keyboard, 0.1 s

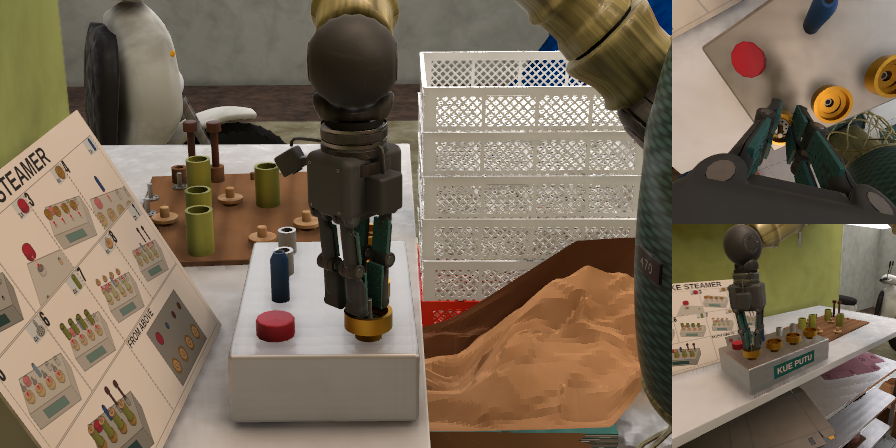R 12 455 1022, 0 100 0, 71 0 70, 19. Camera 581, -1 35 94, 100 2 0

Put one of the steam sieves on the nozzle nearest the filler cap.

> r5
